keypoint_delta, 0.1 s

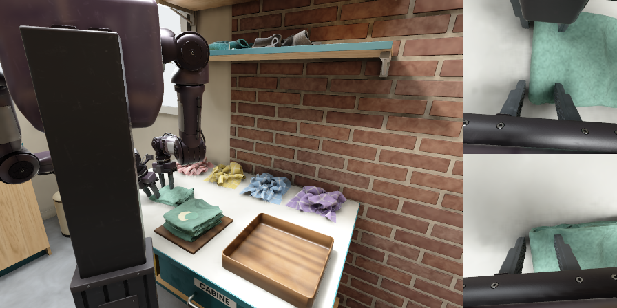R -299 511 1019, 10 99 -12, 90 -14 -41, 40. L -338 509 930, 26 93 26, 90 -14 -41, 40. Base. Camera 530, 0 32 95, 100 -1 0

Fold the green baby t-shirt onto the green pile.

R502502500505498496493501502 L500501500494501502505499497 B500500500
